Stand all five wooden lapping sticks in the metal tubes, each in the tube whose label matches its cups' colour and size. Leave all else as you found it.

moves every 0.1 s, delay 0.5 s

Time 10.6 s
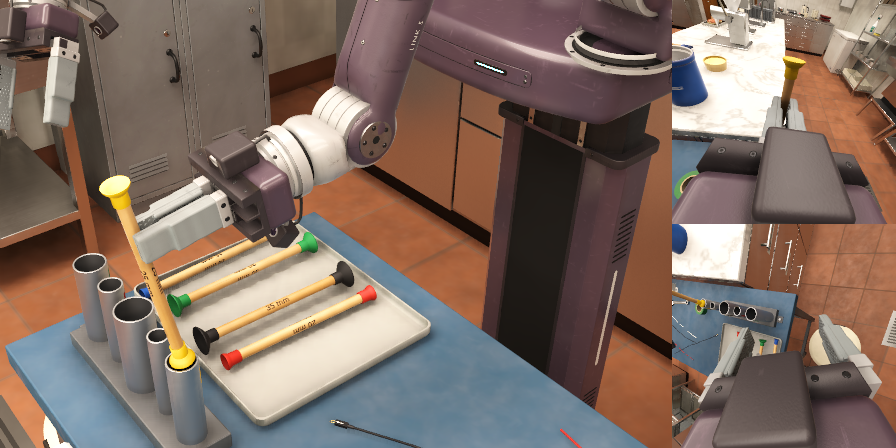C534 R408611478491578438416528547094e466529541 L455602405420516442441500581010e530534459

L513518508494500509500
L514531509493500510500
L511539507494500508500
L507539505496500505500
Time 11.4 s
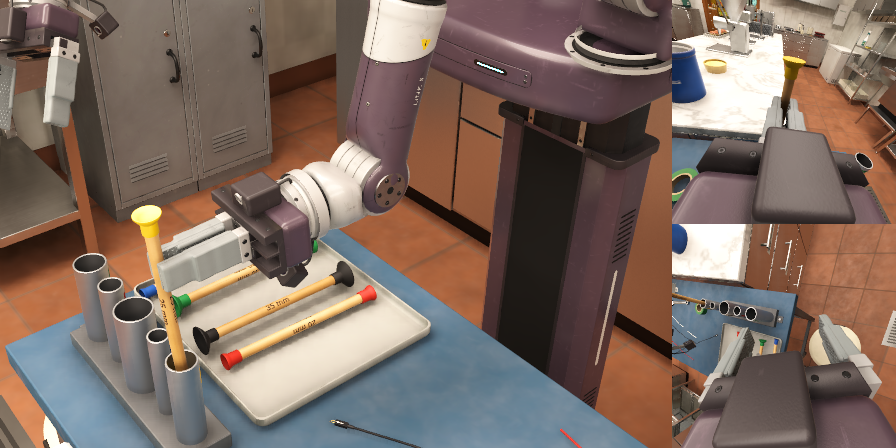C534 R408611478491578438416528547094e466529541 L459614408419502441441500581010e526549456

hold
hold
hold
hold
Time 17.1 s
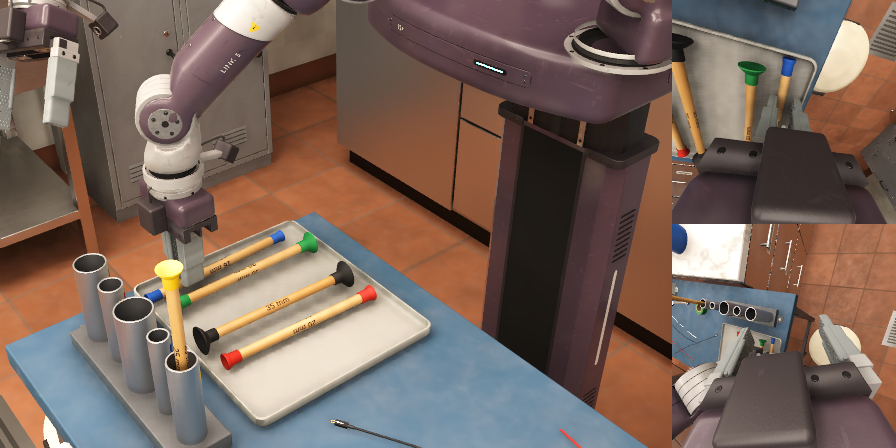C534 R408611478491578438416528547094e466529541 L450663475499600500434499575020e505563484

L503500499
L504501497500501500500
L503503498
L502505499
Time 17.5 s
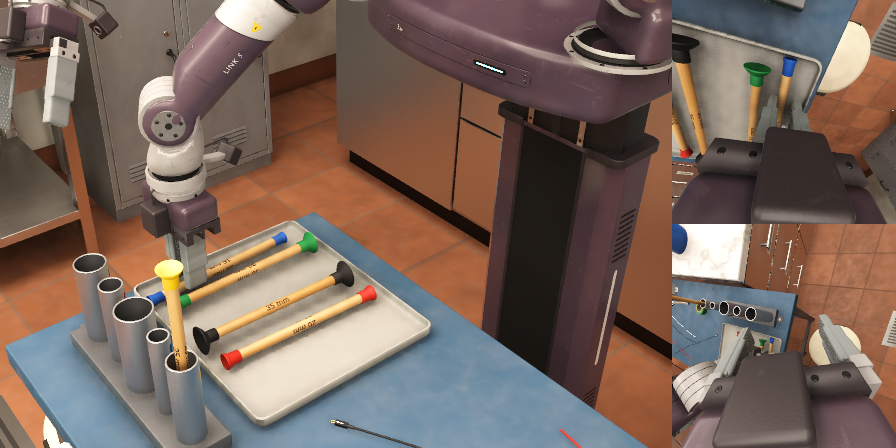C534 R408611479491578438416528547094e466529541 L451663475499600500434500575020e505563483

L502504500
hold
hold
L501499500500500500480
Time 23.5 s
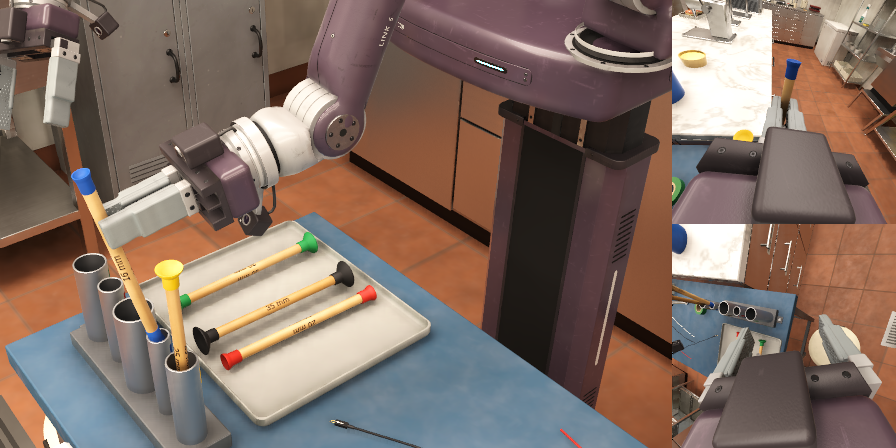C534 R408611478490578438416527547094e466529541 L448605415416514448448500585010e525539462

L503513501500500500516
L502504501
hold
hold
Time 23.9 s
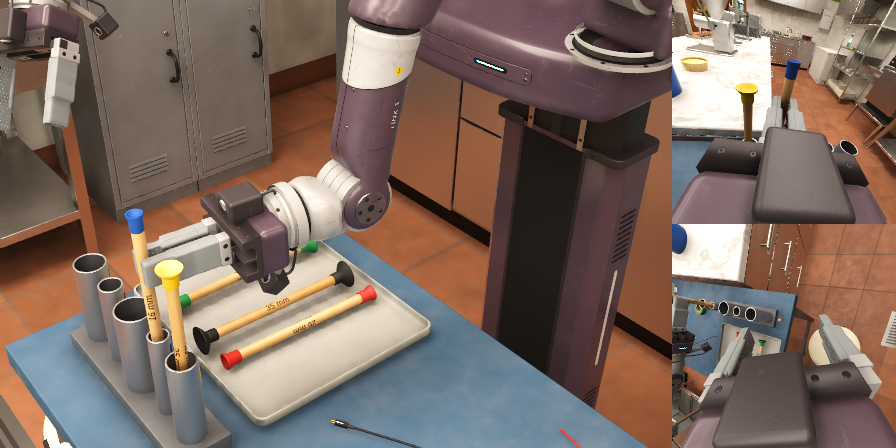C534 R408611478490578438416527547094e466529541 L452620417415500448448500585010e521557459

hold
hold
hold
hold
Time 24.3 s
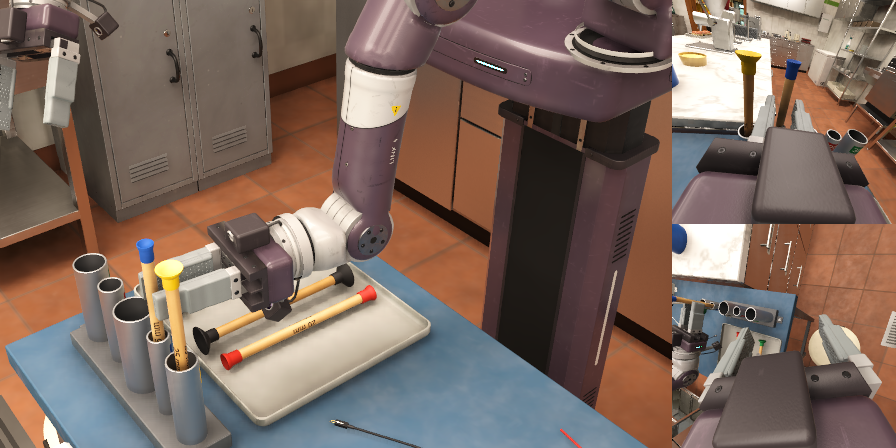C534 R408611478490578438416527547094e466529541 L453625417415499448448500585026e521561459

hold
hold
hold
L511499506
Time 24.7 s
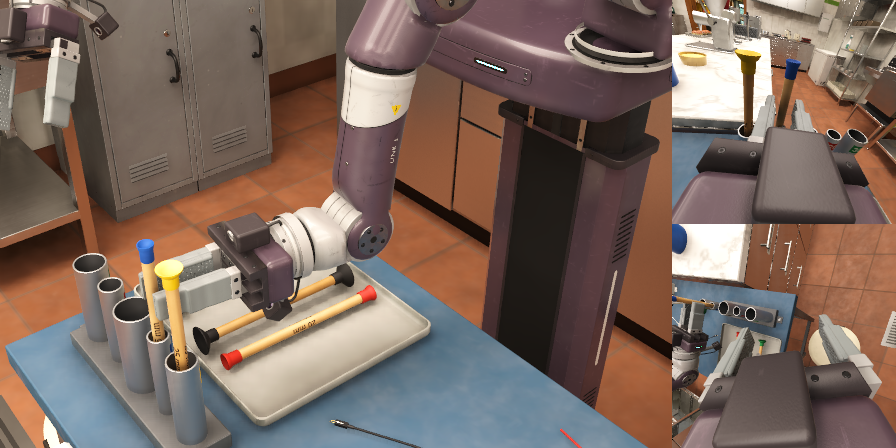C534 R408611478491578438416527547094e466529541 L453625417415499448448500585026e521561459

L519499512
L517501513502501497500
L509503510505501494500
L504505510509501490500
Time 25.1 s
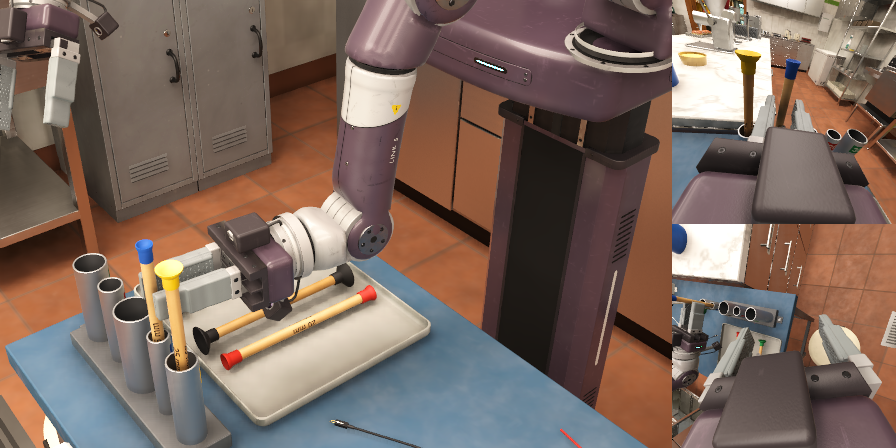C534 R408611478491578438416527547094e466529541 L453625417415499448448500585026e521561459

L504508512511501487500
L505509514512502486500
L506510515512502486508
L506511515512501486500
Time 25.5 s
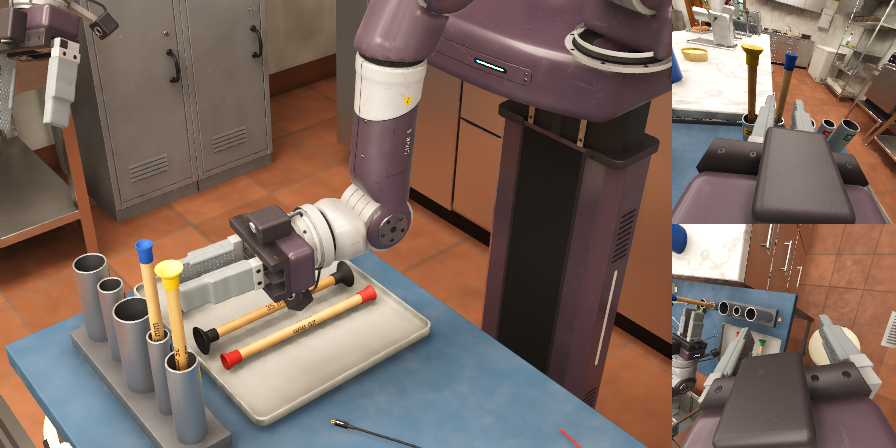C534 R408611478491578438416527547094e466529541 L459626422414505448448499586026e522557460

L506512514512501485500
L506512514512501485500
L506511515512500485500
L506511515511500485500
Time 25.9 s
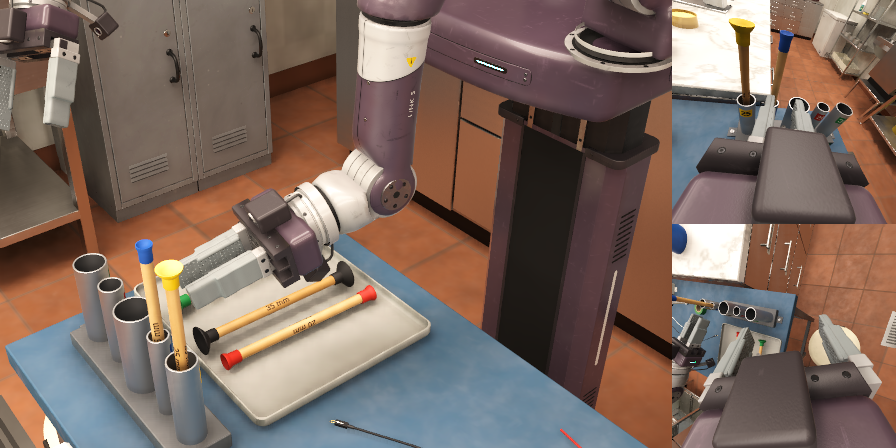C534 R408611478491578438416527547094e466529541 L460630427417529453450495586034e523547463

L507512515511500484500
L507512514511500484500
L507512515511500484500
L507512515510500484500
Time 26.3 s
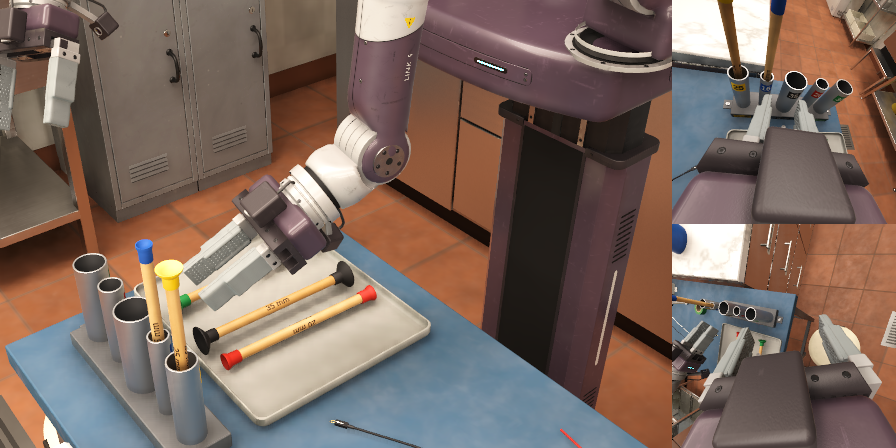C534 R408611478491578438416527547094e466529541 L462635433425553460449491585034e524539466

L507511514510500484500
L507512514510500484500
L507512514510500484500
L507512514509499484500
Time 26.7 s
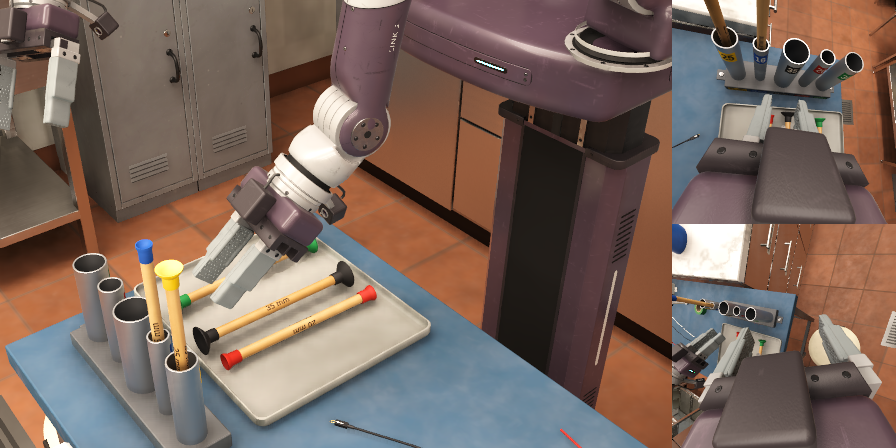C534 R408611478491578438416527547094e466529541 L465641439439574470446490584034e523534468

L507511514509499484500
L506512515508499483500
L506511514508500484500
L505508510506500487500
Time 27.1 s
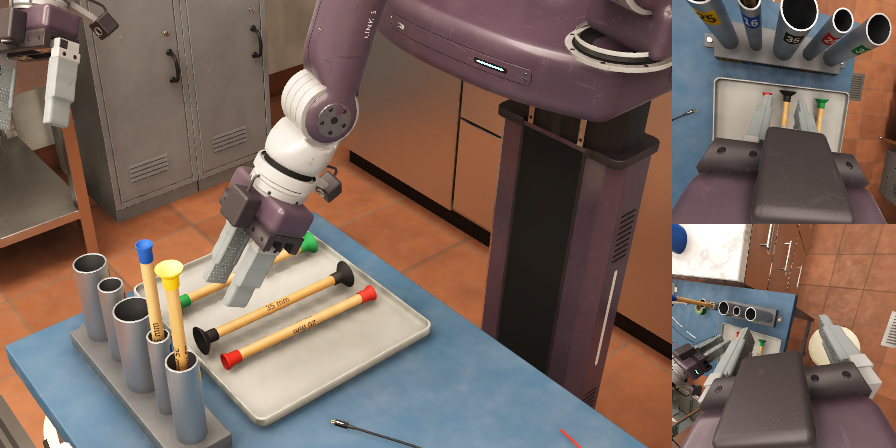C534 R408611478490578438416527547094e466529541 L467646445458589482444491582034e521534469

L504505507504499491500
hold
L502500501501500499500
L501499500
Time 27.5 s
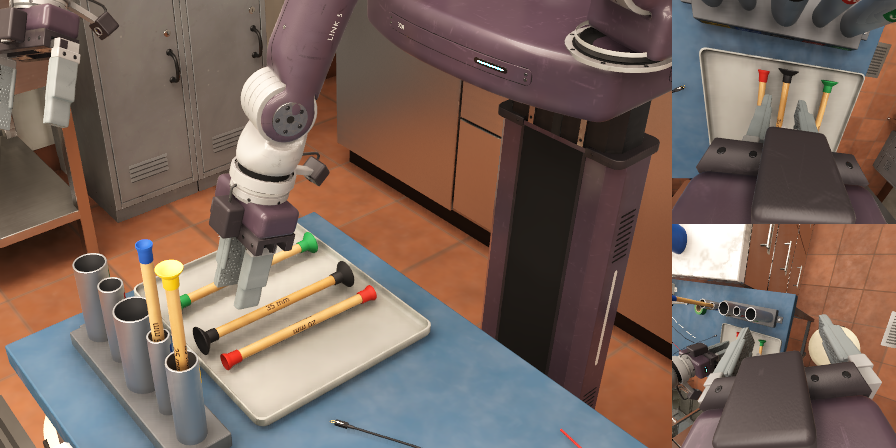C534 R408611478490578438416527547094e466529541 L469651450480598492441495580034e517538470

hold
hold
hold
L502509501501500496500
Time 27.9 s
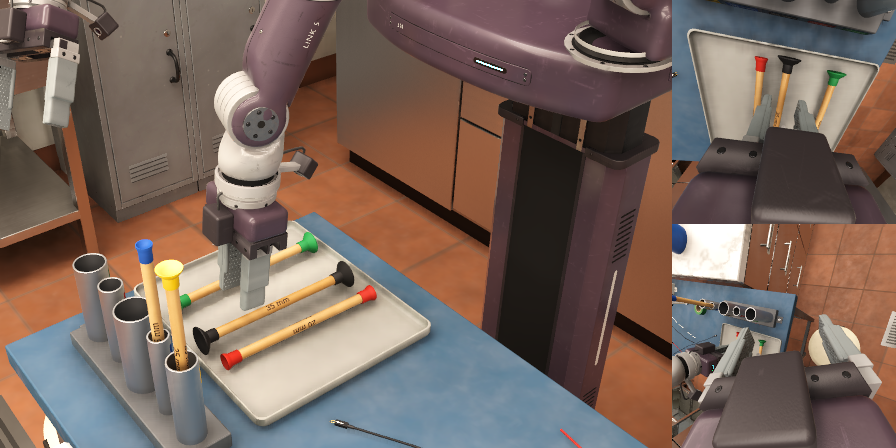C534 R408611478491578438416527547094e466529541 L470653452489599496440497580034e516540470

L503519501503500492500
L503525501503500492500
L502523500502500495500
L503516501
L502508501500500499500
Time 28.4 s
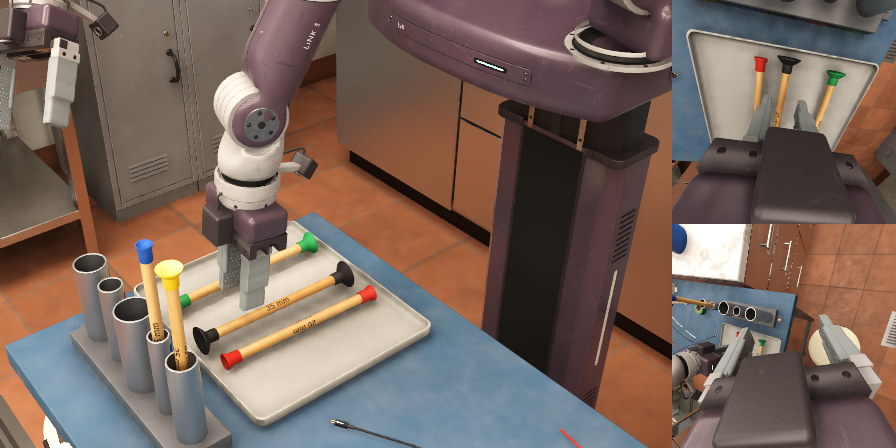C534 R408611478490578438416527547094e466529541 L470654452490599496440497580034e515542470

L501502500
hold
hold
L501500500500500501466
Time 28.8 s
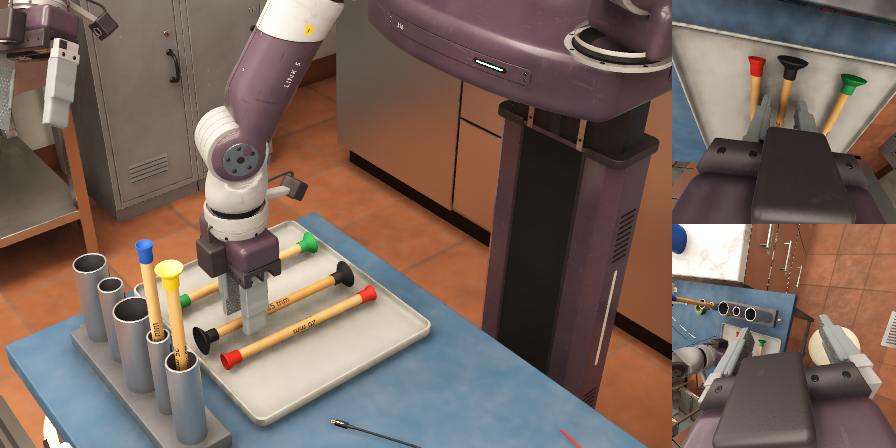C534 R408611478491578438416527547094e466529541 L471663452499600500440500580034e512552469

hold
hold
hold
hold
hold
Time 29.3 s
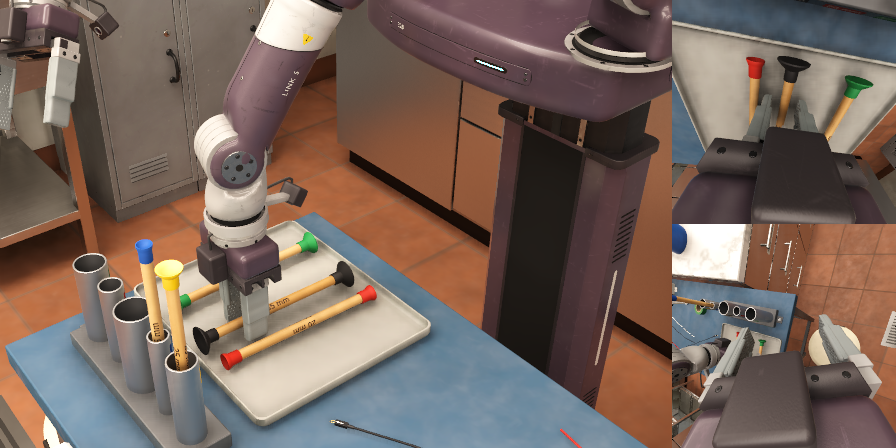C534 R408611478491578438416527547094e466529541 L470664452500600500440500580034e511553468

L499487499499501504500
L495473497497502509500
L491459494495502513500
L489452492493502516500
L487449489492502517500
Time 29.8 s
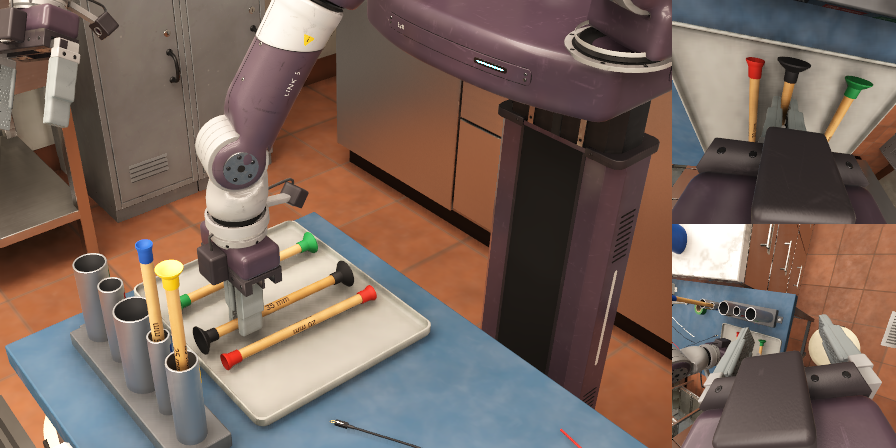C534 R408611478491578438416527547094e466529541 L470664452499600500440500580010e511553468

L486450487492502517500
L484452485492502517500
L483453484491502518500
L483455483490501517500
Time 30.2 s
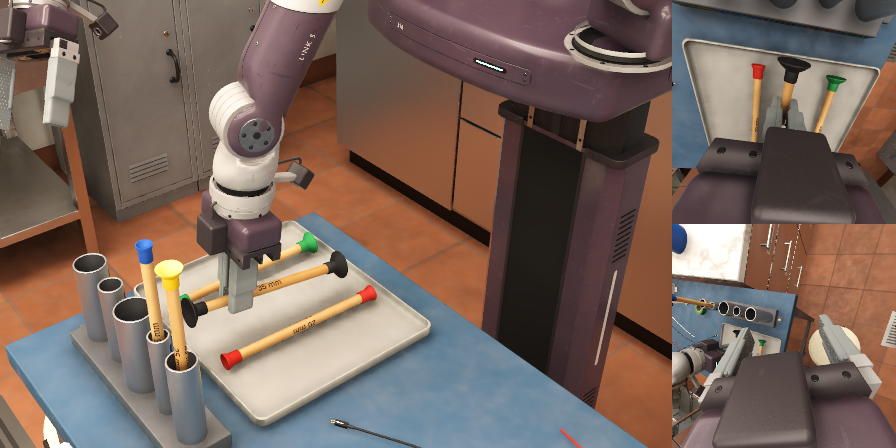C534 R408611478491578438416527547094e466529541 L467650450482598493443495582010e517538470

L483456482490501517500
L482459482490501517500
L483461483490501517500
L483464483489501517500
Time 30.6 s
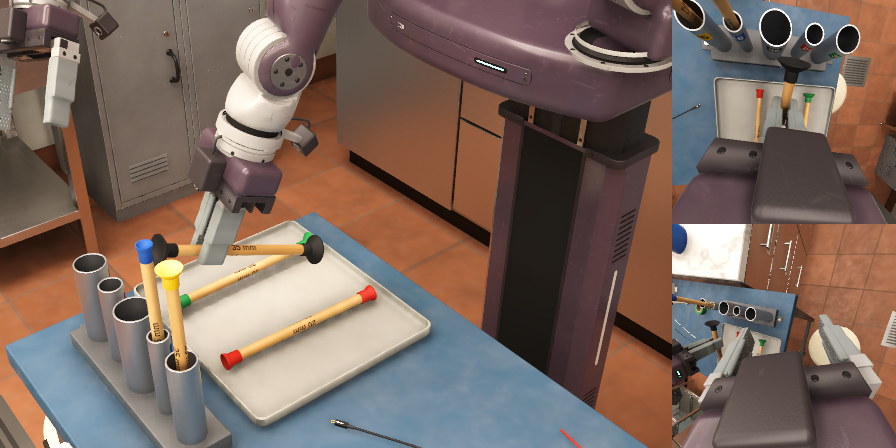C534 R408611478491578438416527547094e466529541 L460630444458589482447491584010e525525472

L483466483489501517500
L484470484489501517500
L486474485488501517500
L487479486488500517500
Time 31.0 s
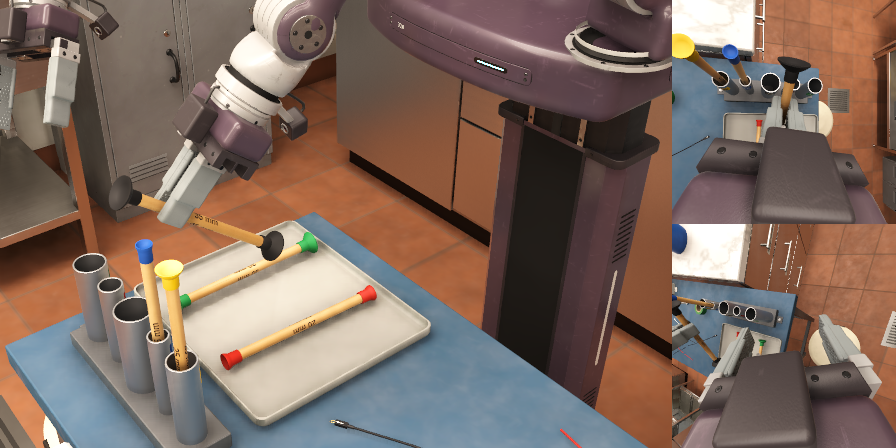C534 R408611478491578438416527547094e466529541 L453613437438573472450491586010e530519473

L488484487488500517500
L490492489488500517500
L492498491488500516500
L495504495491500512500
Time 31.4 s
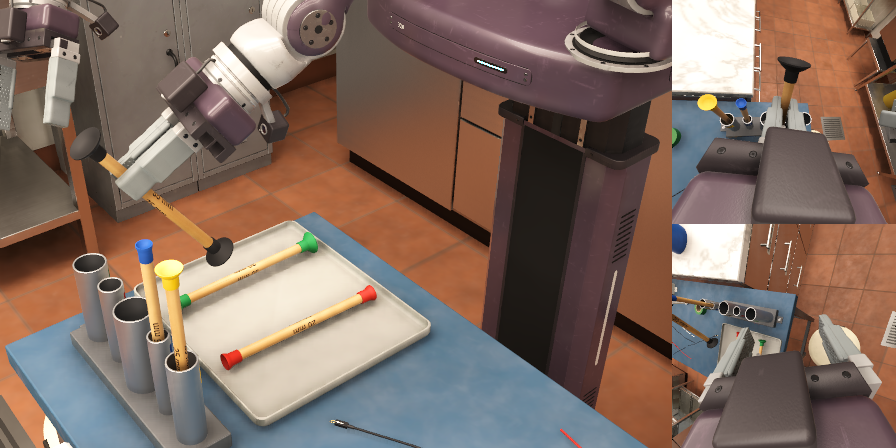C534 R408611478491578438416527547094e466529541 L446600431422551463454494588010e532519472

L497505498494501508500
L500504500496501505500
L502502500
L502501501
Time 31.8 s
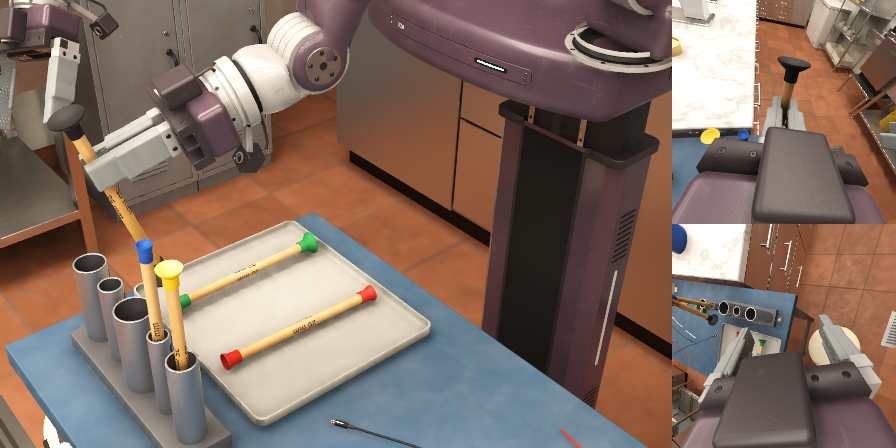C534 R408611478490578438416527547094e466529541 L441596426413524456455498589010e528526469

L501500501
hold
hold
hold
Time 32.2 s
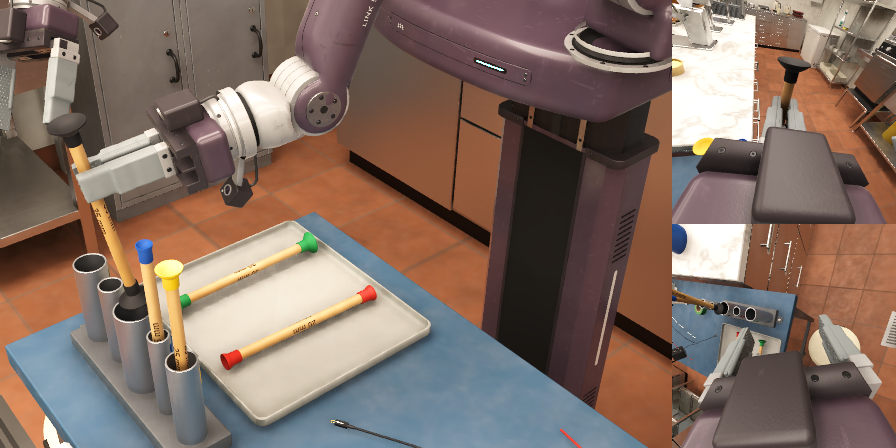C534 R408611478491578438416527547094e466529541 L440598425411515456455500590010e525532467

L500502499
L499505499
L499509499
L499511500
L500508500
hold
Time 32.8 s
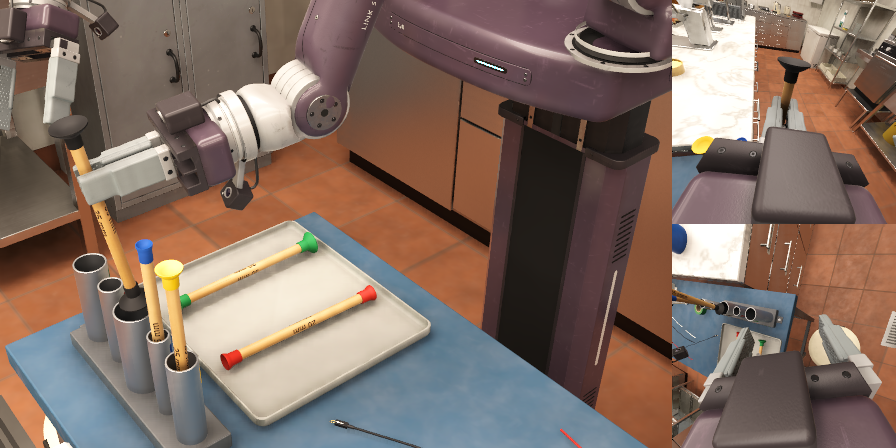C534 R408611478491578438416527547094e466529541 L439598425411515456455500590010e525533467

hold
hold
L508507503498500504500
L513518506496500509500
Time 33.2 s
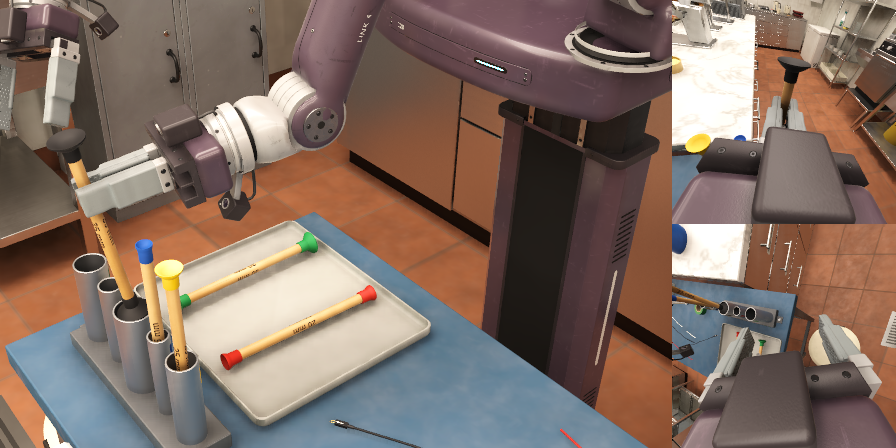C534 R408611478491578438416527547094e466529541 L438602424411515456455500590010e523536467

L514531506495500510500
L511539505496500508500
L508539504498500505500
L505533503499500503500
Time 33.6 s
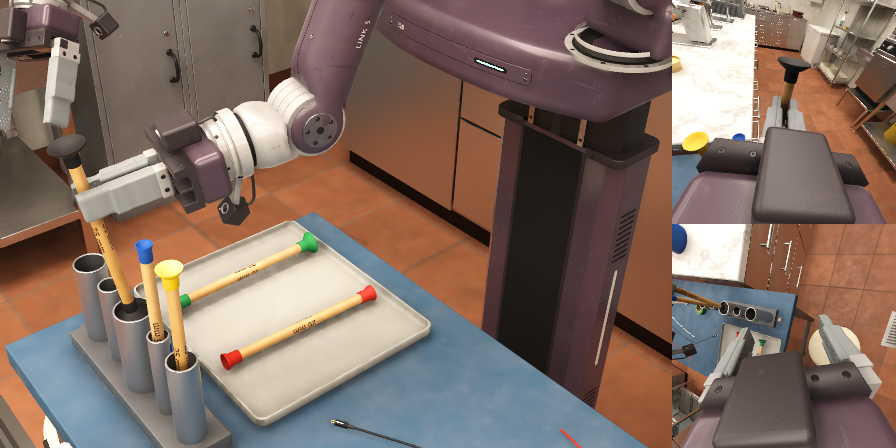C534 R408611478491578438416527547094e466529541 L439604425411513456455500590010e523537466

L503522502
L503512501500500500517
L502504500
hold
